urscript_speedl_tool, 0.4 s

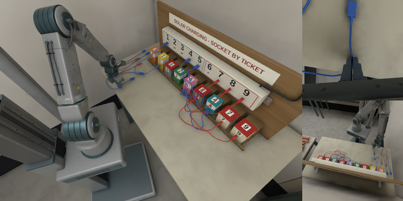R -292 760 700, 3 100 4, 75 0 -66, 2. Base. Camera 784, -8 80 59, 99 10 0

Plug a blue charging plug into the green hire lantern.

speedl(in_tool([-0.004, 0.010, 0.018, 0.00, 0.00, -0.06]), a=5)
rq_move(255)
set_base([0.000, 0.000, 0.000])
